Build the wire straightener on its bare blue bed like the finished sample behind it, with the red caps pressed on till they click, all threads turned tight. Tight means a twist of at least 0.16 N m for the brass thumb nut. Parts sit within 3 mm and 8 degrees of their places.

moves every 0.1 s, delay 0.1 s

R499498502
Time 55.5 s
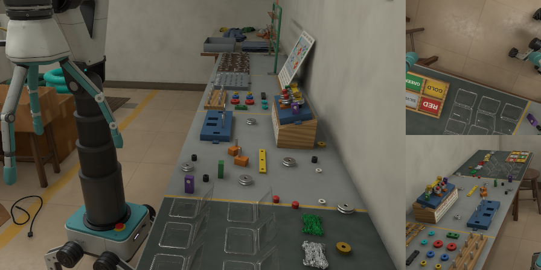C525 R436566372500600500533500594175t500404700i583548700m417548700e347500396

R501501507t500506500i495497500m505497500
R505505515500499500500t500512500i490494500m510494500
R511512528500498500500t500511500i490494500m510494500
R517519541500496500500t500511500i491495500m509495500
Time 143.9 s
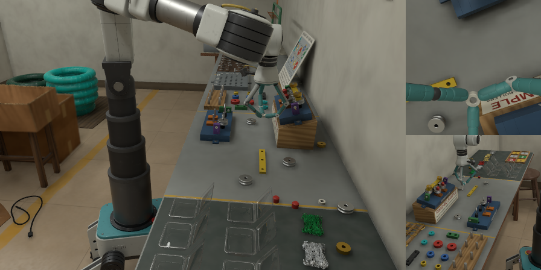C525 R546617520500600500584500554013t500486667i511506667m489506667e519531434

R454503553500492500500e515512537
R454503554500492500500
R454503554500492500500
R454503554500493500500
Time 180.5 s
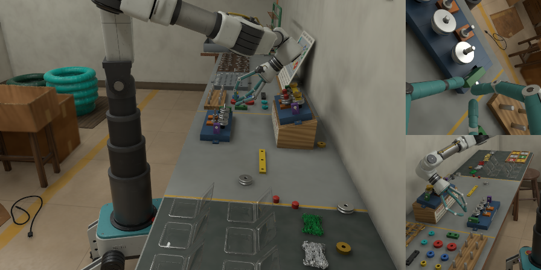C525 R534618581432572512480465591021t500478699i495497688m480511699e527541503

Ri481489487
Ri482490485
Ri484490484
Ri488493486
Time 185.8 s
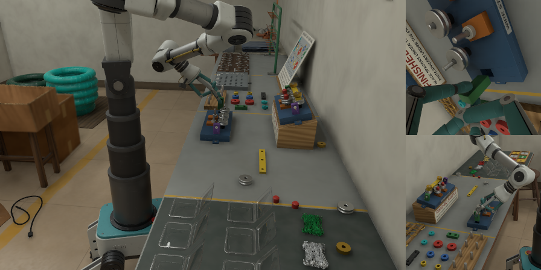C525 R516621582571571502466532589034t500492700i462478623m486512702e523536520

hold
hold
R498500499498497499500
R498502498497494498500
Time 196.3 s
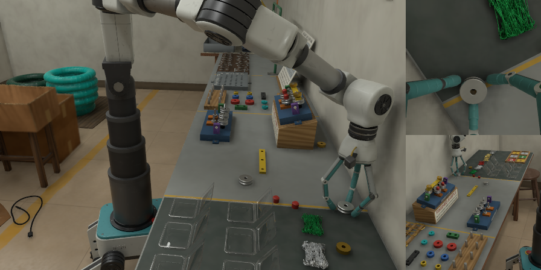C525 R588636422500600500460500592041t500474700i524513700m477513700e507516415

Rt500506500i496498500
Rt500500499i496497500
Rt500507498i491494498m511494497
Rt500513496i485490494m519489494
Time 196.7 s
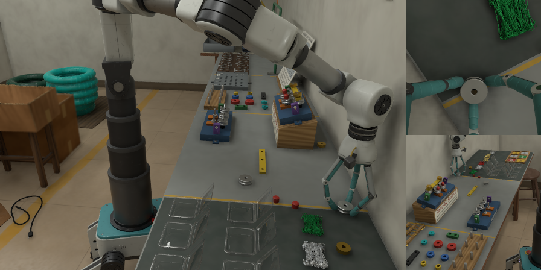C525 R588636422500600500460500592036t500476700i521512700m478513700e507516415

Rt500515496i483490494m520489493
hold
Ri482491494m519489493
Rm519488493
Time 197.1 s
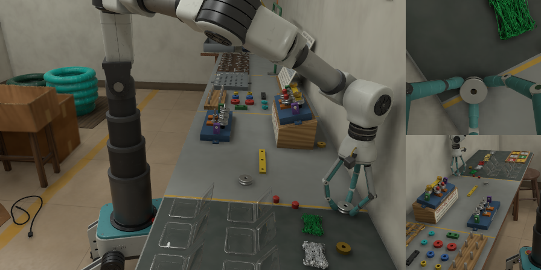C525 R588636422500600500460500592033t500477699i520512699m480512700e507516415

Rt500515495i481490493m520488493
R497495504
R494490509500501500500t500516495i480489492m521487492
R487486521500503500500i479489492
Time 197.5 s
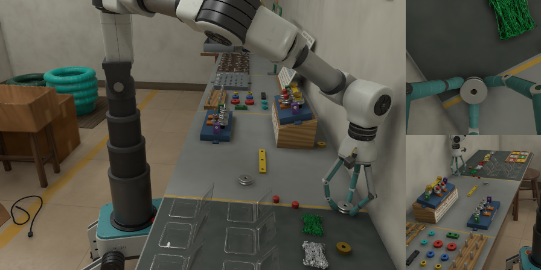C525 R588635422500600500460500592033t500478699i520512699m480512700e507516415

R479483535500505500500i479488492m522486492
R471483548500507500500m523486491e490488489
R467484556500509500500t500518495i476487491m525485490e493489492
R464486561500510500500e494490494
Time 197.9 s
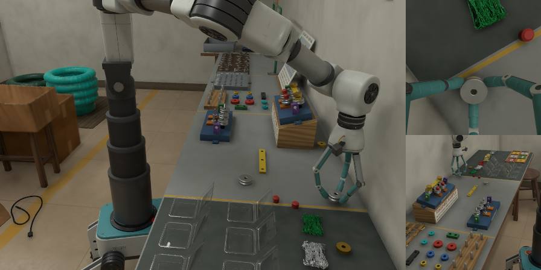C525 R582631434500600500465500594033t500478699i520512699m480512700e503512411

R463488562500511500500e497494497
R463488563501512500500m526484490e499496499
R463488562501514501500e502498502
R464487562501515501500e505499505
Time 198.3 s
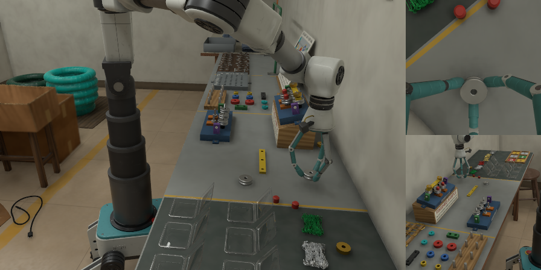C525 R570627455501600500478500598033t500478699i520512699m480512700e502509410

R464487562501515501500e509498508
R464488562500515500500
R463488562500516500500
R463487562501517500500
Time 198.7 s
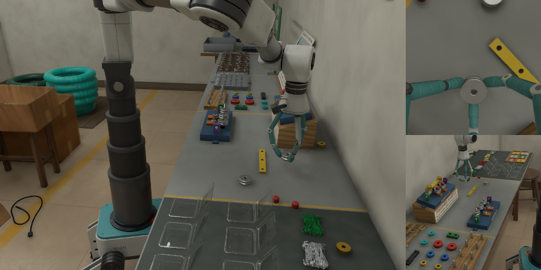C525 R559623475500600500495500600033t500478699i520512699m480512700e506509414

R463487562501517500500
R463488562501517501500e521501525
R464488562501516501500e523500529
R464488562501516501500
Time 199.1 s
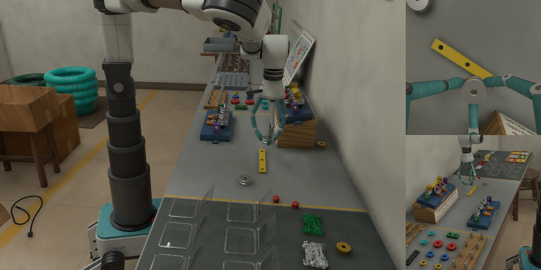C525 R547620496500600500515500599033t500478699i520512699m480512700e514510422

R463488562501516500500
R463488562500516500500
R464488562500516500500i475487490m526485490e525505544
R464488562500515500500e524504547
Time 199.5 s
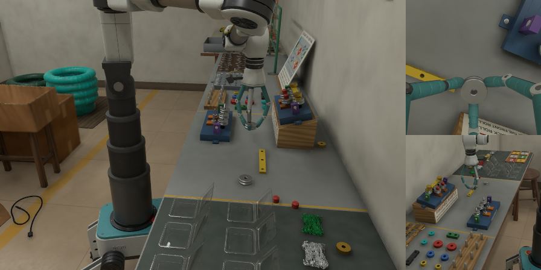C525 R536616518500600500533500594033t500478699i520512699m480512700e523511435

R463488562501514500500e522504550
R463488562501513500500e520505553
R464489561501513501500
R465490561501511501500
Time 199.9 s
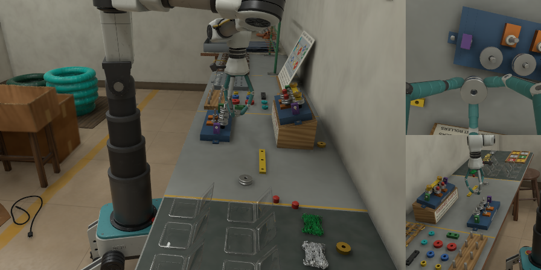C525 R525612539500600500548499588033t500478699i519512699m480512700e531513454

R466492559501510501500
R468497553501508500500
R473504544501506500500
R481511531
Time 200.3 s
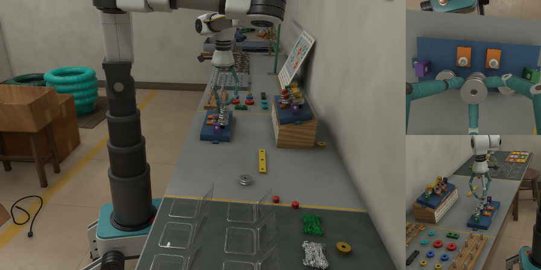C525 R514611558500600501558499582033t500478699i519512699m480512700e534517473

R489517518500502500500e499512521
R494516508
R498510502
hold
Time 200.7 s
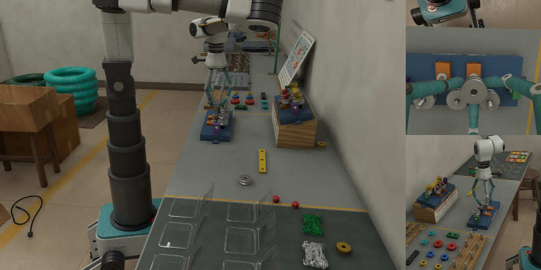C525 R511616564500600501560500580033t500478699i519512699m480512700e534520479

hold
hold
hold
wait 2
R499499501
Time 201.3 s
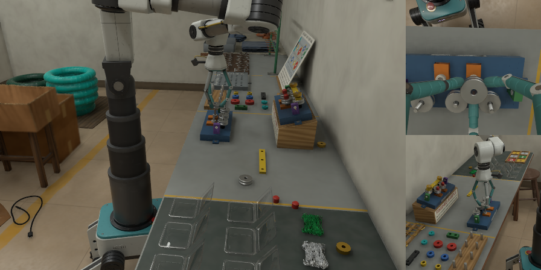C525 R511617564500600501560499580033t500478699i519512699m480512700e534520478

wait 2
R499501501
R500502501500500499500
R499503501
R499504501
R499507500
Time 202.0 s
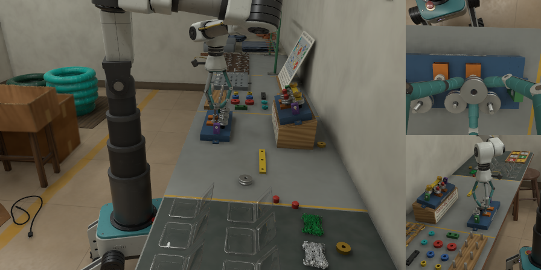C525 R511618564500600501560499580033t500478699i519512699m480512700e534521479

R499511500
R499516500
R499519501
R499515501
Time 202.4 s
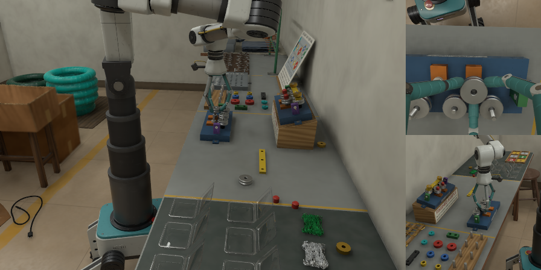C525 R511623564500600501560499580033t500478699i519512699m480512700e534525479

hold
hold
hold
Rt500509498i487493496m514492496
R499498501t500499500i500500501m500500501
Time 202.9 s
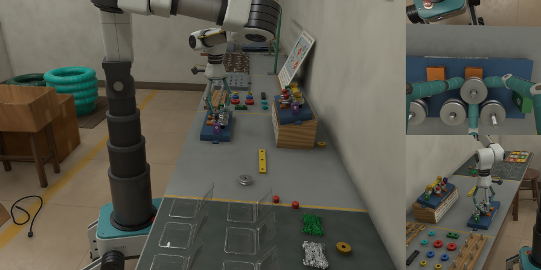C525 R511625564501600501560499580033t500478699i520512699m479512700e533526479

R499490500i501500500m499500500
R499480499t500499500i501501500m499501500
R500471495t500499500i501501499m499501499
R501469490t500498500i502501500m498501500e503477486
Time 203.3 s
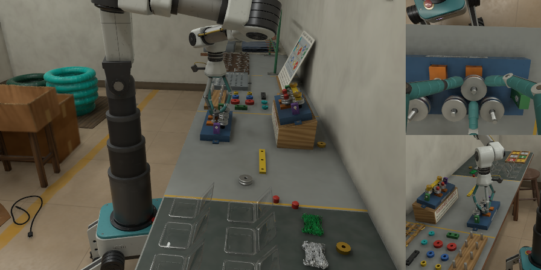C525 R511620564501600501560499580037t500476699i521513699m478513700e534523478

R502473482t500491500i507504500m493504500
R504478473t500489500i509505500m492505500
R506486463
R508493455
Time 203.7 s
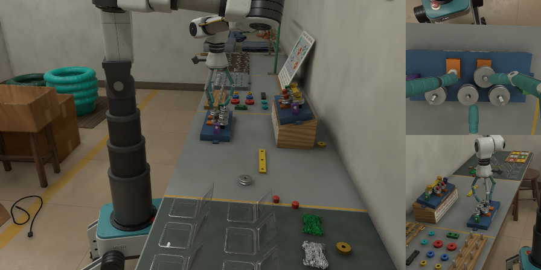C525 R512612556501600501560498580058t500465699i530518699m470518700e534517469

R509501446i501500500m499500500
R510506439
R510508435e478497432
R510509433499500500500e473496430
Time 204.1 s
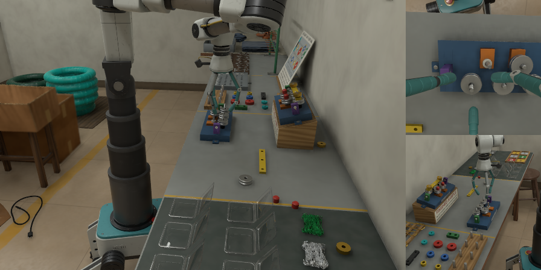C525 R515613536501600502560498580059t500464699i531518699m469518700e528516448

R511509433e469494433
R511510432e464494435
R512510432499500500500e459494436
R511510432
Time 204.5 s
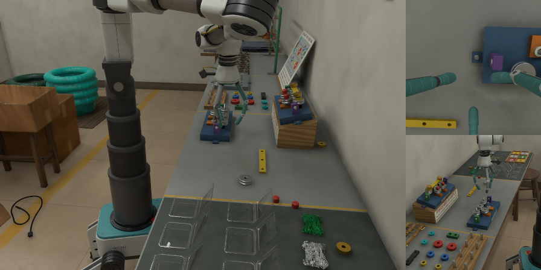C525 R519617513500600501560499580059t500464699i531518699m469518700e517514426

R511510433
R511510433499500500500
R511510432
R512510432
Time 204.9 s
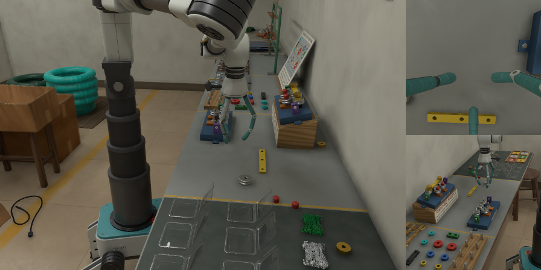C525 R523621490500600501560499580059t500464699i531518699m469518700e499513408

R511510432
R511511433499500500500
R510514438
R509516446
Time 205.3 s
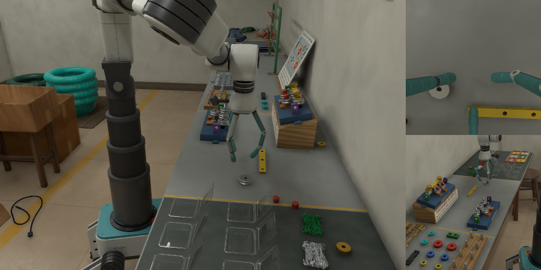C525 R526625467500600501560500580059t500464699i531518699m469518700e482513396

R506518462
R503517478
R501512491
hold
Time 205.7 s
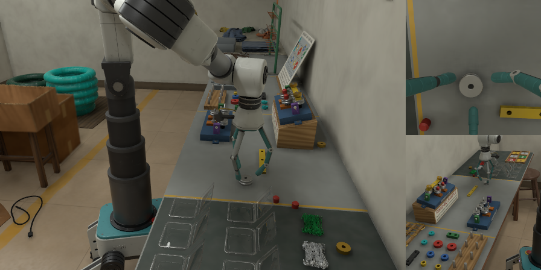C525 R528631456500600500560500580059t500464699i531518699m469518700e477514394

hold
hold
R499505501t500502501i498498500m503498500
R500511501t500504501i496497500m505497500
R500513501t500505500i496497500
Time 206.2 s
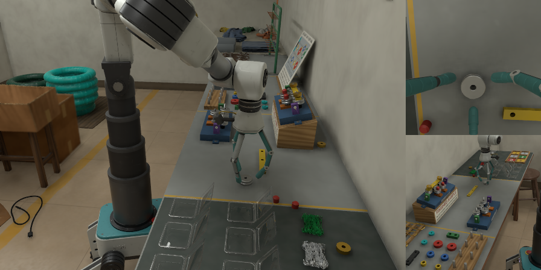C525 R528632456500600500560500580056t500465700i530517699m470517700e477514395

R500509501t500506500i496498500m505497500
R499504501t500506500i496498500m505497500
Rt500505500i496498500m505497500
Rt500506500i496498500m505497500
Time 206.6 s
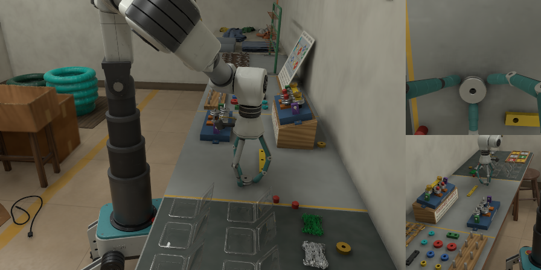C525 R528636456500600500560500580042t500473700i525514699m477513700e479515395

Rt500506500i496498500m505497500
Rt500500499i496498500m501500499
Rt500504499i496497499m505497498
Rt500512497i487492496m515491495
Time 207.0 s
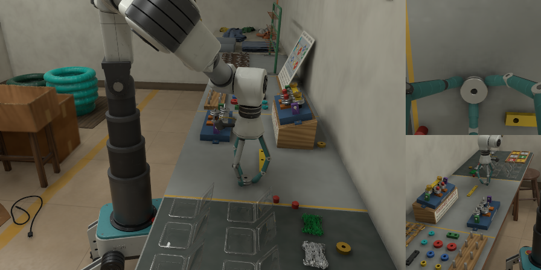C525 R528636456500600500560500580037t500475700i522513700m478513700e479515395

Rt500520494i479488492m524486491
Rt500521493i475486490m526484490
hold
Rt500519494m525483490
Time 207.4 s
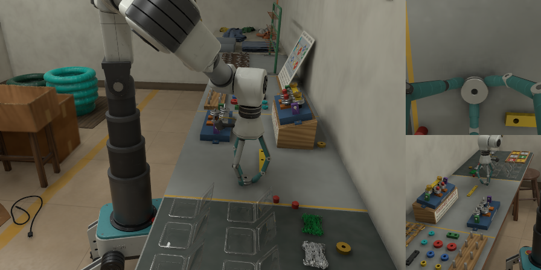C525 R528636456500600500560500580033t500479699i521512699m480513699e479515395

hold
R498495504
R497490509
R494484521
R491481536
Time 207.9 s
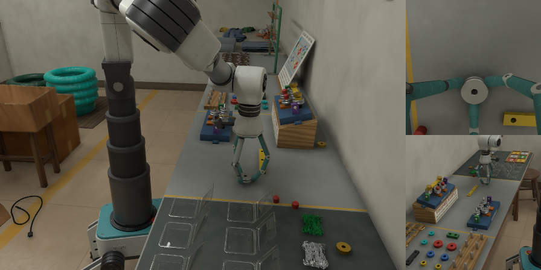C525 R527634458500600500560500580033t500479699i521512699m480513699e479515395

R488480550
R486480559
R484480564e539503525
R484480566e542503529
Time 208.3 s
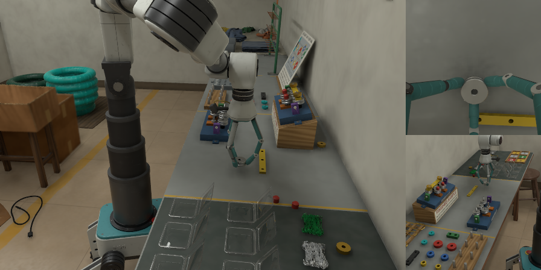C525 R524627476500600500560500580033t500479699i521512699m480512699e489516401

R483481566e544503534
R484482566e544504538
R483482565e544503543
R484482565t500518495m527486490e543503547
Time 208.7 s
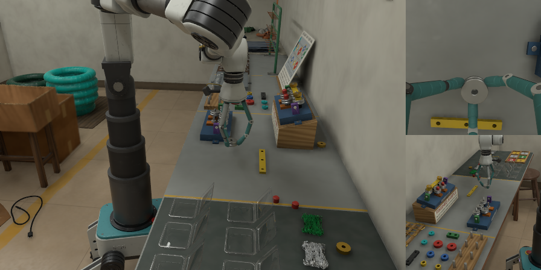C525 R519622498500600500560500580033t500479699i520513699m479511699e506518414

R483481565e541502550
R484481565501500500500e538502554
R483482565e535501557
R484482566
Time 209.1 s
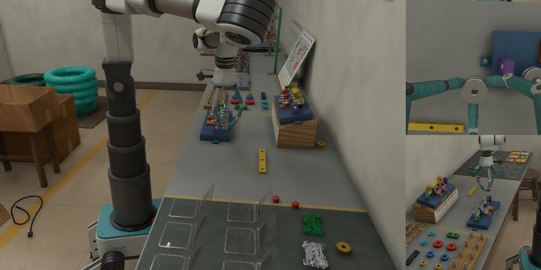C525 R515616520500600500560500580033t500479699i521512699m480511699e521518433

R484484564
R484487561
R486493554
R488500544
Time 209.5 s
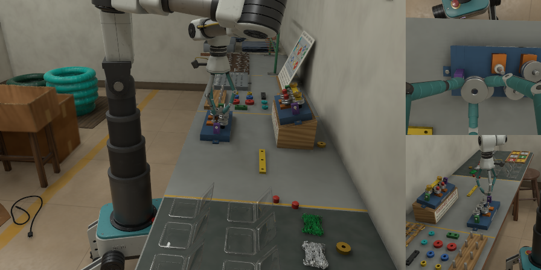C525 R510612541500600500560500580033t500479699i521513699m480512699e530519454

R492508531501500500500i475486490m527487490e506508530
R495514517
R497514508
R498509503
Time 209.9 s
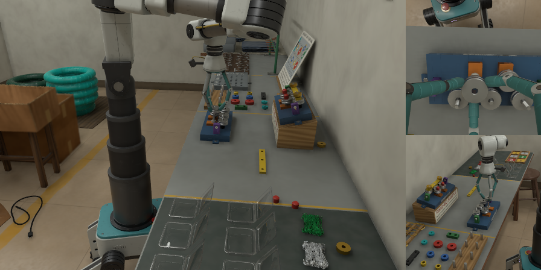C525 R509615549500600501560500580033t500479699i521513699m480512699e532523463

hold
hold
hold
R500500500500500499500
R501501499500500498500
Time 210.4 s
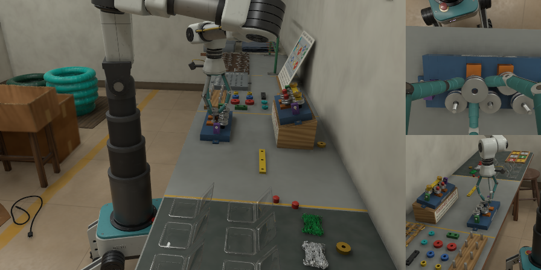C525 R509617549500600501560499580033t500479699i521513699m480512699e532523463

R501502499
hold
R499501501
R499502501
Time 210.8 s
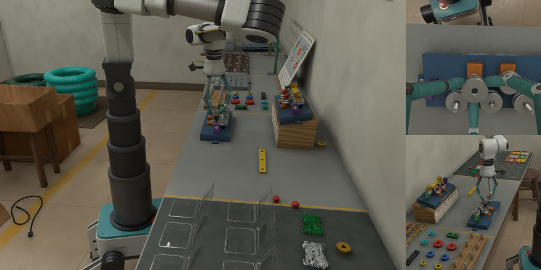C525 R509618549501600501560498580033t500479699i521513699m480512699e532524462

R499506501
R499511501
R499517500
R499520501
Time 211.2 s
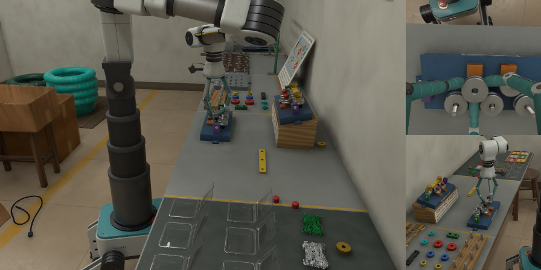C525 R509621549501600501560498580033t500479699i521512699m481512699e531526463

R499515501
hold
Rt500517495i473487490
hold
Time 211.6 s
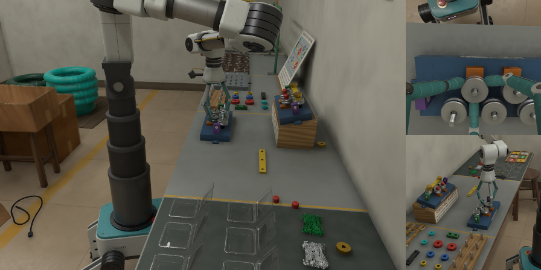C525 R509624549502600501559498580033t500479699i521512699m481512699e531529463

hold
R500501500t500509498i486494496m513493496
R500499500t500501500i500500501m501500500
R500491500t500499500i501500500m499501500
R500481499t500499500i501501500m499501500
R501471496t500498500i500501499m498501500
R503467491t500498500i501501500m497501500e501475486
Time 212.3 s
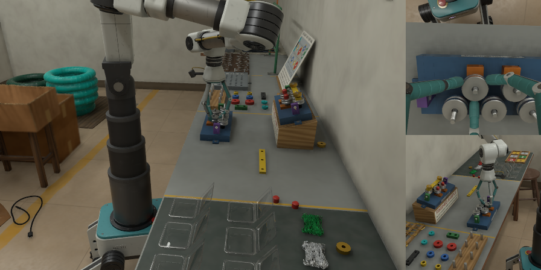C525 R509621549502600501560498580037t500477699i524513700m480513699e531526462

R506471482t500493500i504502500m494502500
R510476474499501500500i503501500
R513484465
R517490458
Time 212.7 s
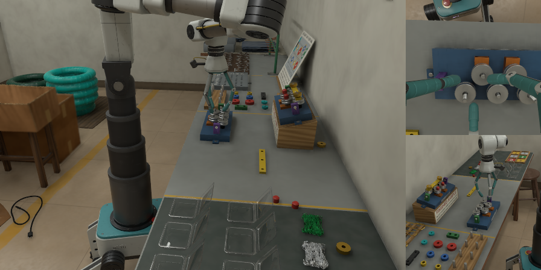C525 R512612542502600501560498580048t500470699i527515699m474516700e530519453

R520497449500502500500
R523501443e472491437
R524503439500503500500e467490436
R525504438499503500500
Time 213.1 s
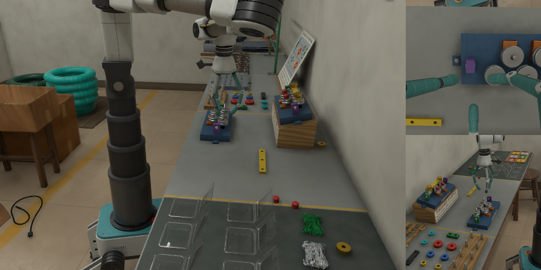C525 R519611525502600501561498579048t500470699i527515699m473516700e521515433

R525504437499503500500
R526504437499503500500
R526504437499503500500
R525505437499503500500e457494456
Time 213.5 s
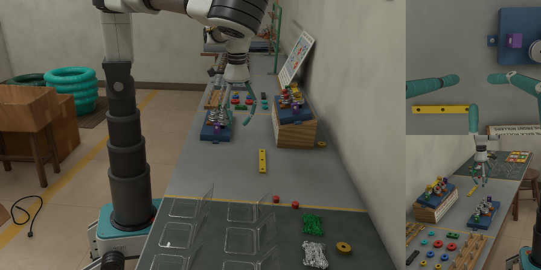C525 R527613503501600501564499577048t500470699i527515699m473516700e507513415

R525505437499503500500e458493461
R525505437499504500500e459493465
R526504437e461495470
R526504437500503500500e464496475
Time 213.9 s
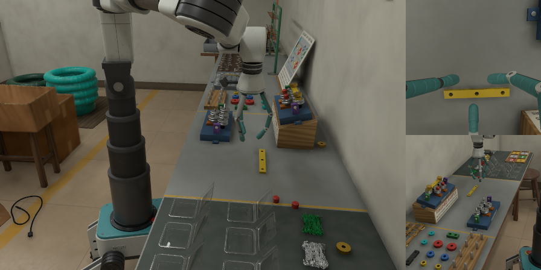C525 R535615481501600500567499574048t500470699i527515699m473516700e493511403

R526504437499503500500
R525505437499503500500
R526504437499503500500
R526504437499503500500
